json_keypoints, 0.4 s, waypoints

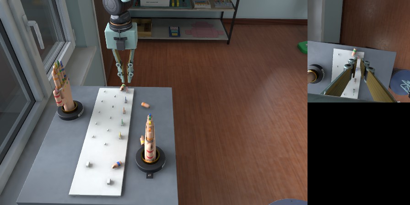R 881 -494 880, -2 1 -100, -100 1 2, 14. Base. Camera 741 404 1544, 1 -74 -67, -100 -2 1
{"arm": {"points": [883.2, -495.7, 1000.4, 898.2, -494.4, 880.1, 864.4, -494.2, 880.6]}, "base": [0.0, 0.0, 0.000]}

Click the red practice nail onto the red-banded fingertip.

{"arm": {"points": [881.5, -494.8, 952.2, 898.8, -494.9, 832.3, 865.0, -495.0, 832.2]}, "base": [-0.1, 0.0, 0.000]}
